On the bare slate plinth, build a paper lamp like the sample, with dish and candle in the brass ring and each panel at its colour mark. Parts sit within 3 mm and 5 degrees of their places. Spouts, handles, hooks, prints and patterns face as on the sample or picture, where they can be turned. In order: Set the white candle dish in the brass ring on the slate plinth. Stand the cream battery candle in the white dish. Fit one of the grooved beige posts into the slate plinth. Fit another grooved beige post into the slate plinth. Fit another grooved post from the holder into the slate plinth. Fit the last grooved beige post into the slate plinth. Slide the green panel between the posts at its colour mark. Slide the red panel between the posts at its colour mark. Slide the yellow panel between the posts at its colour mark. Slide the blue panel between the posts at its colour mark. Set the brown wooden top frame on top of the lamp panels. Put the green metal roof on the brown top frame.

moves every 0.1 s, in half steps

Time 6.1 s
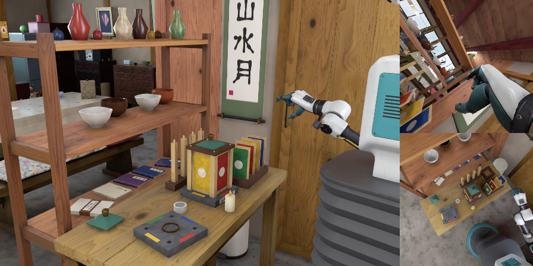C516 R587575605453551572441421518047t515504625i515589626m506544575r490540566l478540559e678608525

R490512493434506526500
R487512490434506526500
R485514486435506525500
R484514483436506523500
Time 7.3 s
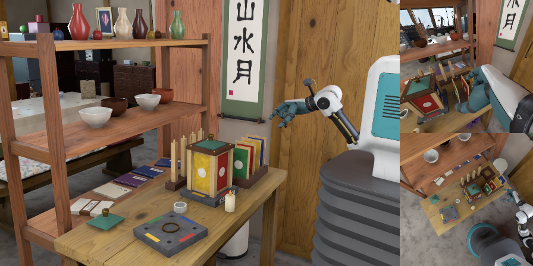C516 R577584591431572493475486596047t515504625i515589626m506544575r490540566l478540559e659610532

R487502481469504505500
R492500489484502501500
R496498494
hold
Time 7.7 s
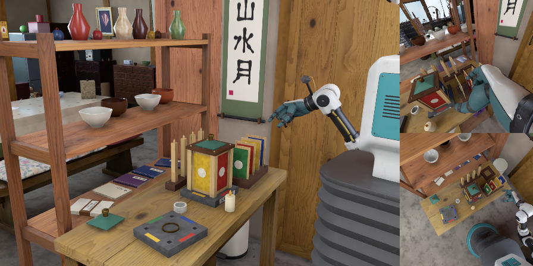C516 R575585588429569484478500597047t515504625i515589626m506544575r490540566l478540559e657609533

hold
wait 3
R497496496
R495494496
hold
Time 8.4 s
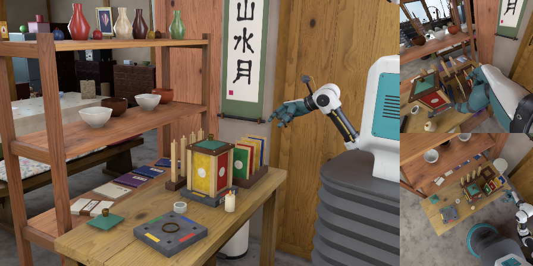C516 R575584588429569484477500597047t515504625i515589626m506544575r490540566l478540559e656609532

hold
hold
B500501501
B501508508
B503520521
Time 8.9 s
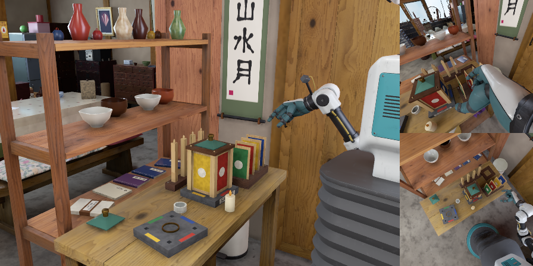C516 R574584587429569483477500597047t515504625i515589626m506544575r490540566l478540559e655610532

B505534535
B506547548
B507557558
B507563565
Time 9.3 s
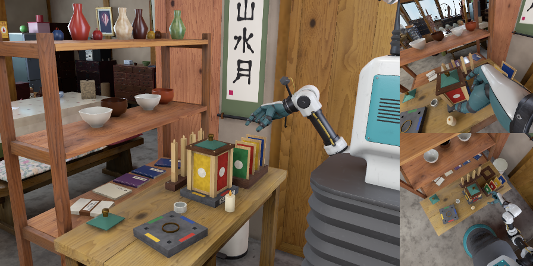C516 R546584568432569475465499594047t515504625i515589626m506544575r490540566l478540559e631610522

B508566568
B507565567
B507562564
B506554557
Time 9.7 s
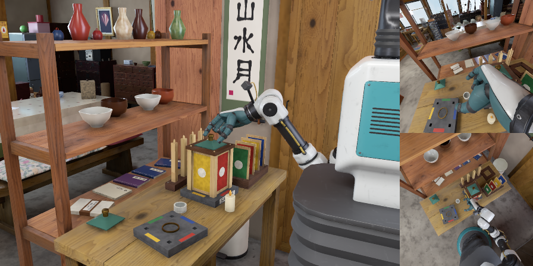C516 R508584532438569462448500585047t515504625i515589626m506544575r490540566l478540559e603610506

B505545548
R504498502 B504533535
B503520521
hold
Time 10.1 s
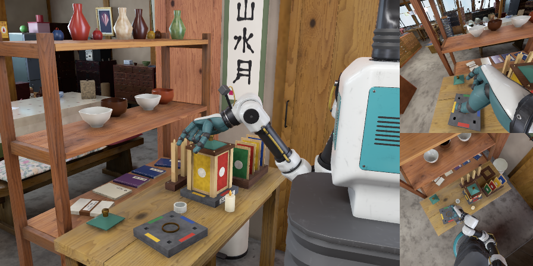C516 R491584509443569456439499579047t515504625i515589626m506544575r490540566l478540559e589609494

hold
hold
hold
hold
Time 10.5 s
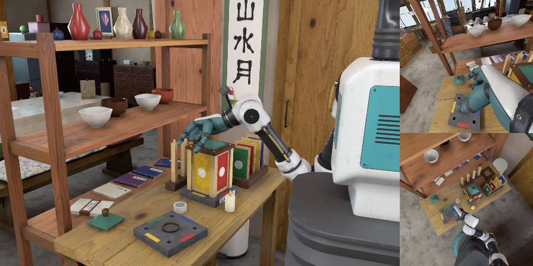C516 R492585511442569456439500579047t515504625i515589626m506544575r490540566l478540559e589609494

hold
hold
hold
hold
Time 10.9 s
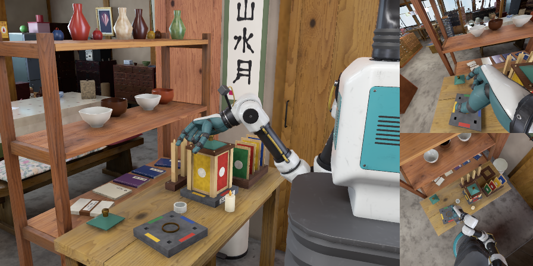C516 R491584509443569456439499579047t515504625i515589626m506544575r490540566l478540559e588609493

hold
hold
R500500496
R498512495e504514506
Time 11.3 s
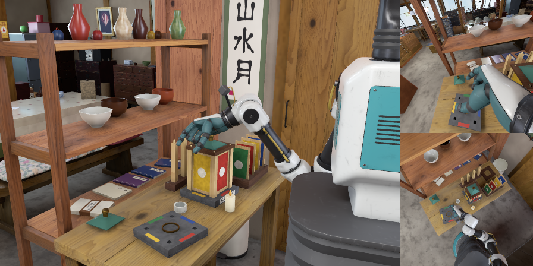C516 R491584510443569456439499579047t515504625i515589626m506544575r490540566l478540559e588609493

R499530497e503532508
R499548497e503548508
R500544500e501550512
R499530497e500538513
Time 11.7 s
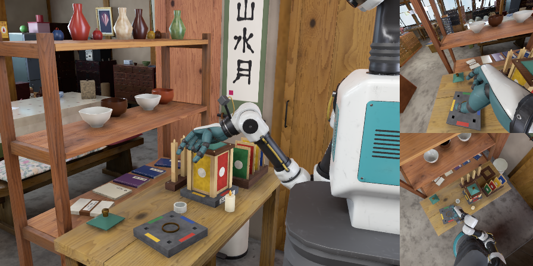C516 R491593510443569456439500579047t515504625i515589626m506544575r490540566l478540559e588617494

R499512497e499520511
hold
hold
hold
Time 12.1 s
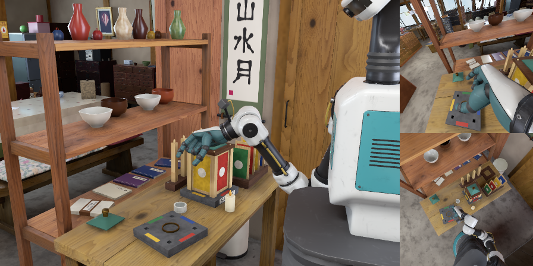C516 R491594510442569456439499579047t515504625i515589626m506544575r490540566l478540559e588620494

hold
hold
R499516511501508498500t500493500i500507500
R499538526501516498500
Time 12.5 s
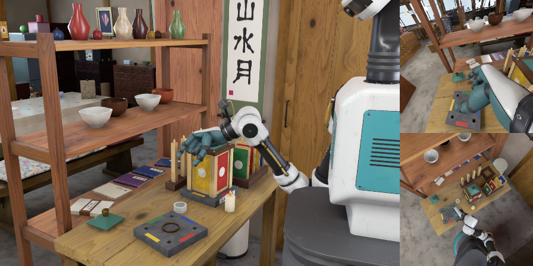C516 R491595511442569457440499580049t515503625i515590626m506544575r490540566l478540559e588620494

R497562543502526496500
R498580556503534495500
R496590564503538495500
R495594566503540495500
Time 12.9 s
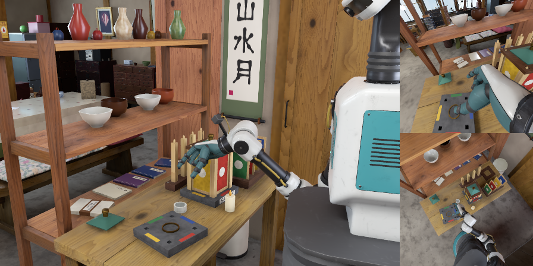C516 R490610522437571470457500590058t515497625i515596626m506544575r490540566l478540559e593622488

R497594567503540493500
R495594566503540493500
R494594568503540495500
R493592565503540495500
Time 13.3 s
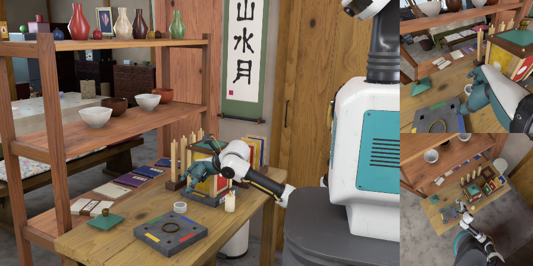C516 R489629536434574488482500598058t515497625i515596626m506544575r490540566l478540559e593623484

R495578557503534495500
R495558544500528496500
R497538530499520497500
R499522517501512498500
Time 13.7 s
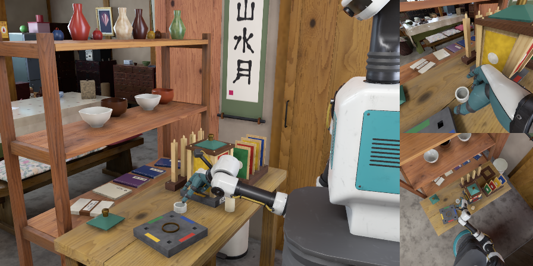C516 R488642546435576500501501600058t515497625i515596626m506544575r490540566l478540559e589623484

R501510507
hold
hold
hold
hold
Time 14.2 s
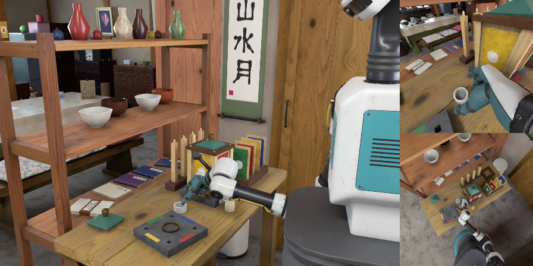C516 R488644547436577502503500600058t515497625i515596626m506544575r490540566l478540559e588623484

R494514499500502500500t500504500i500497500
R488534501
R482546500
R482544500t500503500i500497500
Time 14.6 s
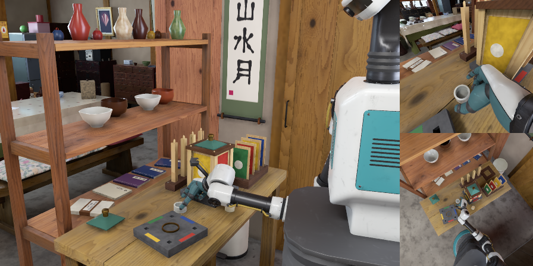C516 R486650548436577503504500600052t515501625i515593626m506544575r490540566l478540559e587623483

R487532500t500503500
R492520498t500503500
R496506498t500503500i500497500
Rt500503500
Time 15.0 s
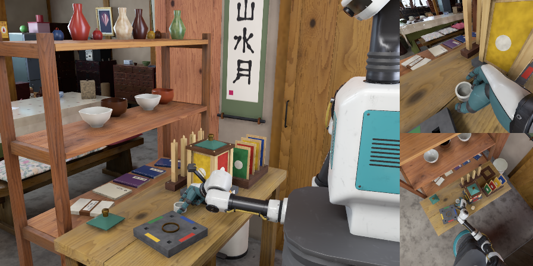C516 R484655548436577503504500600046t515505625i516589626m506544575r490540566l478540559e585623483

R501498498t500503500
Rt500503500i500497500
Rt500503500
R501496498t500503500
Ri499497500
Rt499503500
Rt500503500
Ri500498500
Rt500503500i500498500
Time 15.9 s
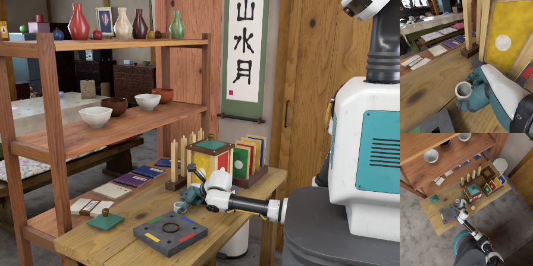C516 R484655548436577503504500600037t515512625i515583626m506544575r490540566l478540559e585623483

Rt500503500i500497500
Rt500503500i500497500
Rt500503500i500496500
Rt500503500i500495500
Rt500504500i500494500
Rt500504500i500494500
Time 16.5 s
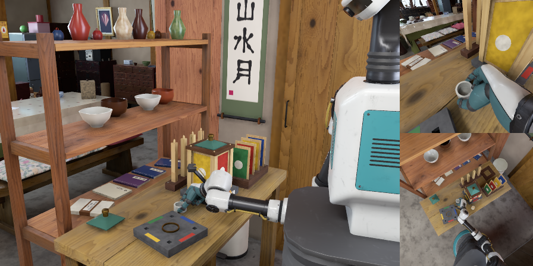C516 R484655548436577503504500600030t515516625i515577626m506544575r490540566l478540559e585623483

Rt500500499i500498500
Rt501505499i501492499m500500499r500500499
Rt501512498i502486497m500500497r500500497l501500498
Rt501518497i502481496
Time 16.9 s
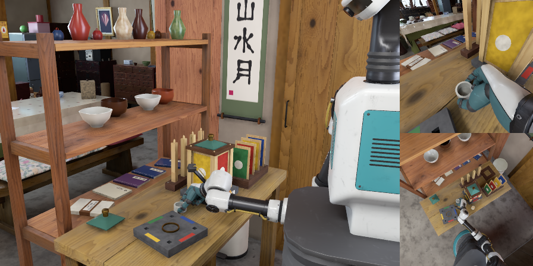C516 R484655548436577503504500600028t515516624i515574626m506544573r490540566l479540559e585623483

Rt501518497i502483496m500500497r500500497l501500497
Rt501520496m500500497r500500497
Ri502483496m500500497l501500498
Rt502519497m500500497r500500497l500500498
Rt502518497m500500497r500500497l500500498
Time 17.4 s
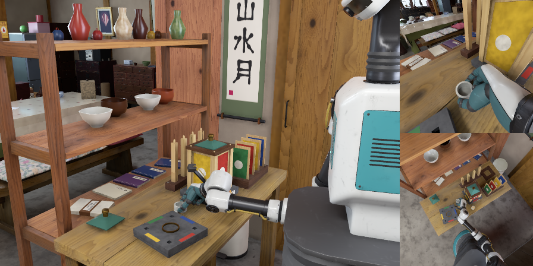C516 R484655548436577503504500600027t515517624i516574625m506544568r490540561l479540555e585623483

R501496498
Rm500500497r500501497l500501498
hold
Rm500500497r500501498l500501498
hold
R501496498m500501498r500501498l500501498
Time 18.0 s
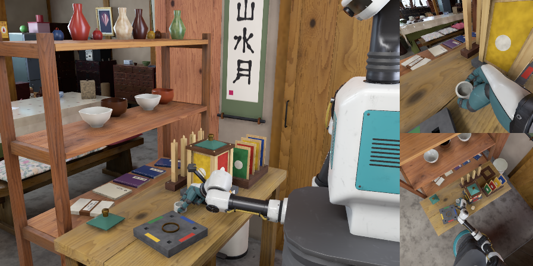C516 R484655548436577503504500600027t515517624i516574625m506544564r490541557l478541552e585623483

R501492498
R500476496500498500500
R501456489500494500500r499502499
R497448474500482500500
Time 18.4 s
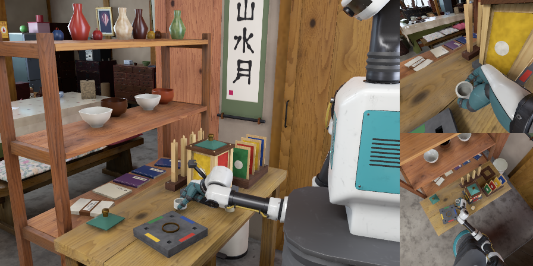C516 R484650547436577501502500600027t515517624i516574625m506545563r490543556l478542551e585623483

R495452460500470500500
R493462450500462500500
R490470447502460501500
R491478445500458500500
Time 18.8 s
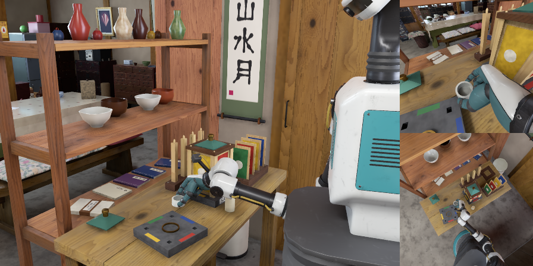C516 R483643537438577486477500597027t515517624i516574625m506545563r489543555l478542551e588623483

R489482444499458502500
R490480447499458502500
R489482444500458500500
R491482445500460500500
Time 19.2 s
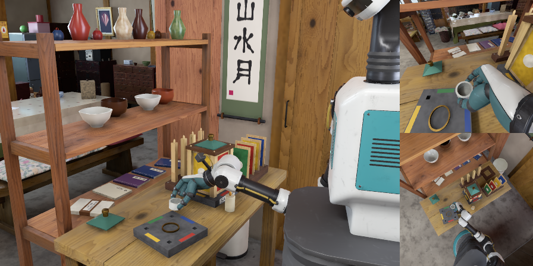C516 R481640525444577468451500587027t515517624i516574625m506545563r489543555l478542551e590623484

R490482447500460500500
R490482447500460500500
R488482446500458500500
R488486446500460500500
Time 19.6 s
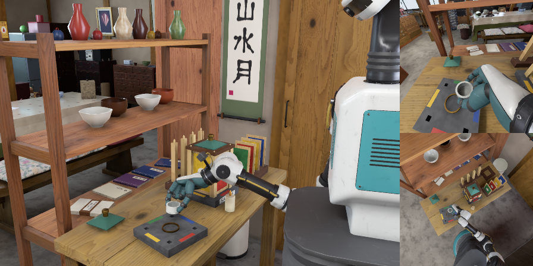C516 R480638516453577456431500573027t515517624i516574625m506545563r489543555l478542551e590623485

R487492447500462500500
R490508455498468499500
R492522465498474499500
R496526480500486500500
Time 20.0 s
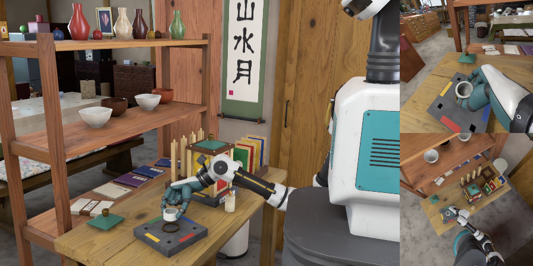C516 R478640506465576446416500554027t515517624i516574625m506545563r489543555l478542551e587622486

R500522491500494500500
R502512496
hold
hold
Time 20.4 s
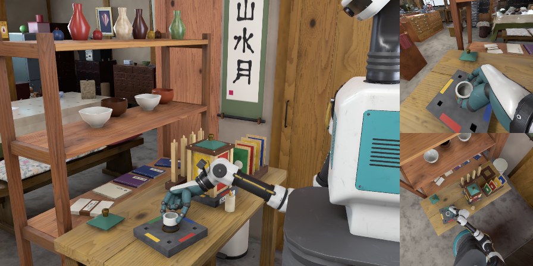C516 R478643506466576445415500553027t515517624i516574625m506545563r489543555l478542551e587622486

Rt503519497i501483496
hold
hold
R501510498
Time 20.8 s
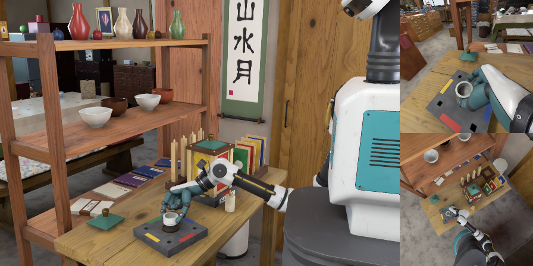C516 R478643506466576445415500553027t517517624i514574625m506545563r489543555l478542551e587622486

R500522496t500518497
R500526496
R499518497
R501508498
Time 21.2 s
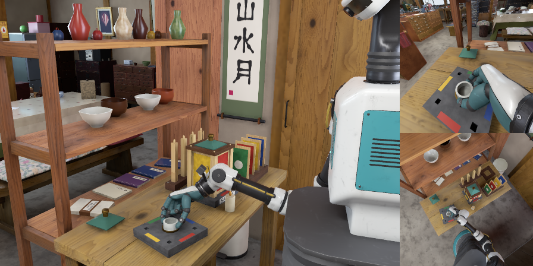C516 R478648506466576445415500553027t517517624i514574625m506545563r489543555l478542551e587623485

R501502498
hold
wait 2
Rt499509499i501491499
R501496498t500501500i500500501
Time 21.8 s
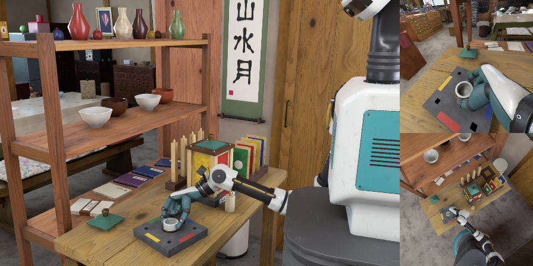C516 R478648506466576445415500553028t516516625i514574625m506545563r489543555l478542551e587623485

R501494498t500498500i500502500
R501490498t500496500i500504500
R499476497t500490499i500511499m500499503r500499502l500499501
R503456499500502500500t500486499i501516499m500500506r501496503l501497503
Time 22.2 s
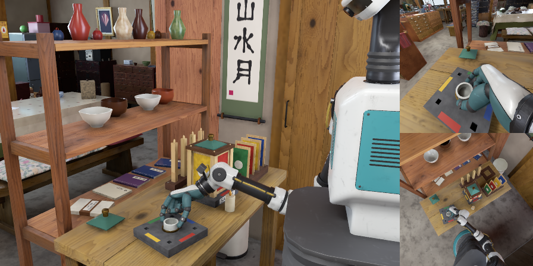C516 R478645505466576445415500553038t516510624i514582625m506544564r490543556l478541551e587623485

R515438505499512502500t499490500i500512500m500500506r500499505l500499504
R531434515499524502500t499496500m500500506r500499504l501499503
R543448521496532503500m500500505r500500507l501500506
R550464521496536503500i501499500m500499505
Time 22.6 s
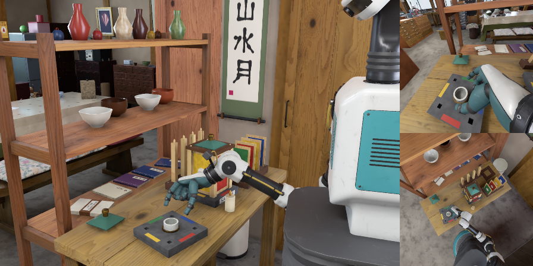C516 R484635509456575450425500566049t515503624i514591625m506544572r490540563l479539557e592623485

R551478522496540503500
R551482522498540504500r500500502
R551484524498540504500
R551484524497540505500
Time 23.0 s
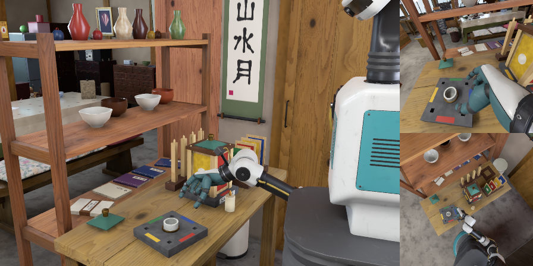C516 R494631515443573463446500584048t515503624i515590625m506543574r490540566l479539559e603624481

R549484523497540505500
R550486521498540504500
R551486524498540504500
R551490524498540504500
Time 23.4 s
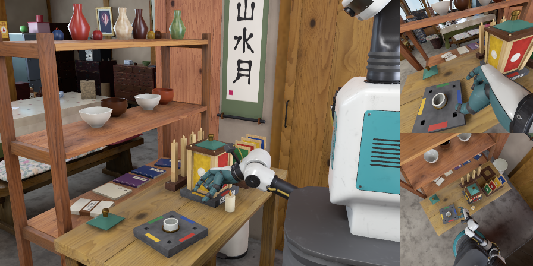C516 R503629521432571479471500596048t515503624i515590625m506543574r490540566l479539559e611624476

R551494524500538504500
R552498525500540504500
R553502528500540504500
R553506528500540504500
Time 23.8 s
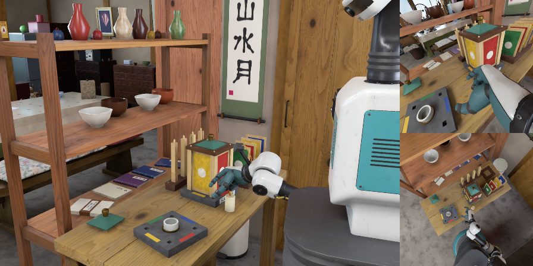C516 R512628526427569496494500600048t515503624i515590625m506543574r490540566l479539559e618622471

R555510528500540504500
R557512529501540503500
R556516531501540503500
R555518533501540503500
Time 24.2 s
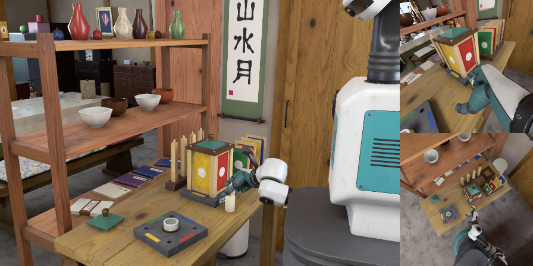C516 R525631534428567518524500597048t515503624i515590625m506543574r490540566l479539559e624621470

R557522534500540504500
R555524533503538504500
R547524527501532503500
R537518520502526501500
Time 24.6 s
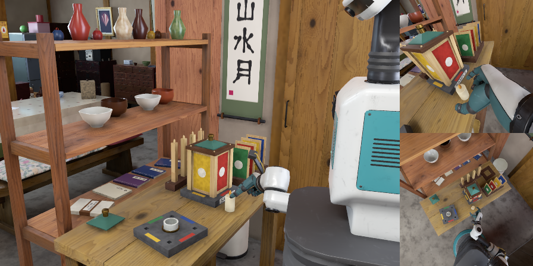C516 R536636541432565535546500589048t515503624i515590625m506543574r490540566l479539559e629619472

R524512514502518501500
R514506509500512500500
R505502503500506500500
hold
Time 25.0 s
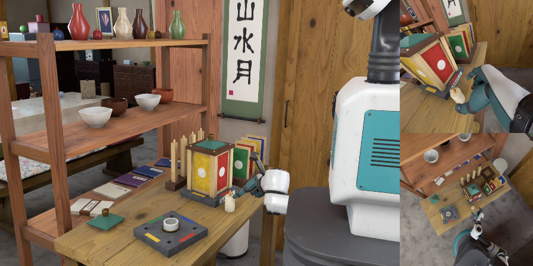C516 R539638543435564541553500585048t515503624i515590625m506543574r490540566l479539559e630618473

hold
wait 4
R496500500
hold
hold
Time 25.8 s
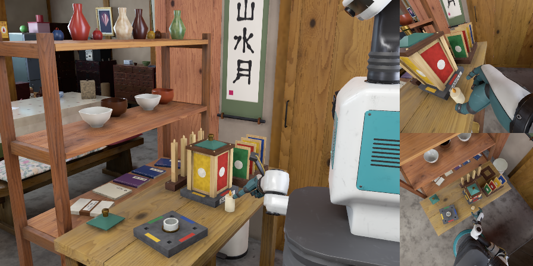C516 R539638543435564541553500585048t515503624i515590625m506543574r490540566l479539559e630618473

hold
R484510506t500506500i500494500
R471522515
R462530520t500506500
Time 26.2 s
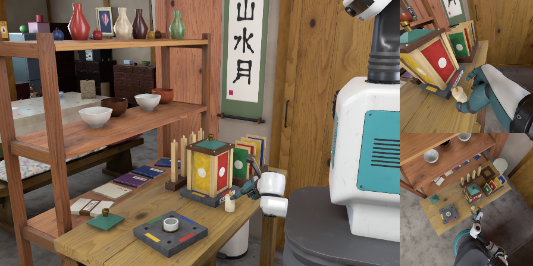C516 R535641545435564541553500585041t515508624i515585625m506543574r490540566l479539559e627619474

R464528520t500505500i499495500
R471522515t500505500i500495500
R480514508t500505500i500495500
R492506503i500495500
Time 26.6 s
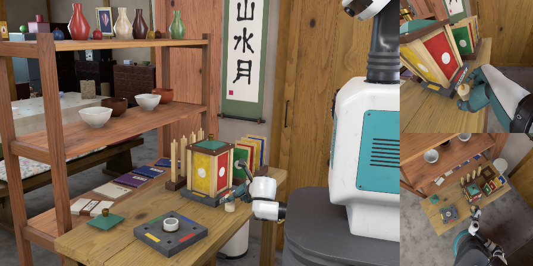C516 R530645548435564541553500585033t515513624i515580625m506543574r490540566l479539559e621621476

Rt500503500i500495500
Rt500503500i500495500
Rt500504500i500495500
Rt500504500i500495500
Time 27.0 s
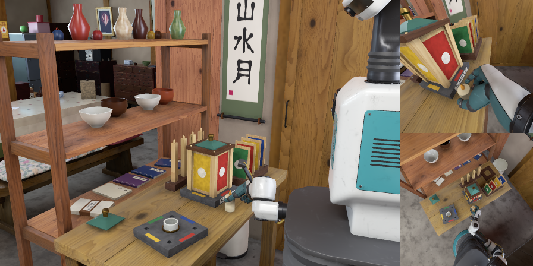C516 R531645548435564541553500585026t515517624i515574625m506543574r490540566l479539559e621621476

Rt500504500i500495500
Rt500504500i500495500
Rt500504500i500495500
Rt500504500i500495500
Rt500502500i500497499
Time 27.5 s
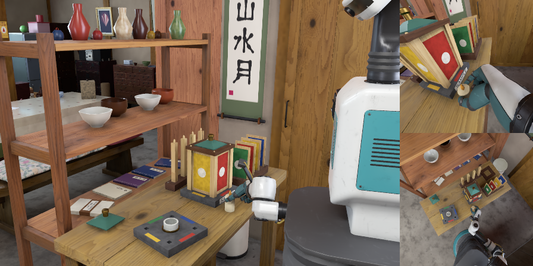C516 R531645548435564541553500585020t515521624i515569626m506543574r490540566l479539559e621621476

Rt501508499i501492498m500500498r500500498l500500499
Rt501515497i502486496m500500497r500500497l500500497
Rt501517496i502484496m500500497
Rt501518496i502483495m500500497r500500497
